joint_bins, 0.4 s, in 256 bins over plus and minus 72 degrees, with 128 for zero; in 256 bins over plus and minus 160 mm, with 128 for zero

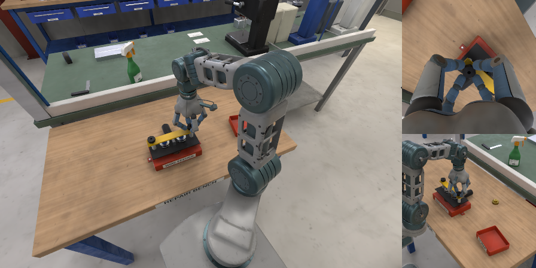R joints 53 -62 2 114 1 64 -74, 477 -84 138, 0 0 -100, 13 99 0, 30, tips 0 -25 155, 24 0 155, 0 24 154, -24 0 155. Torso joints 562. Base. Camera 8 126 690, 56 -31 -76, -48 -88 0

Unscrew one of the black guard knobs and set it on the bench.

119 139 124 133 128 128 209 45 128 128 128 128 128 128 128 127 127 128 128 128 128 128 128 128
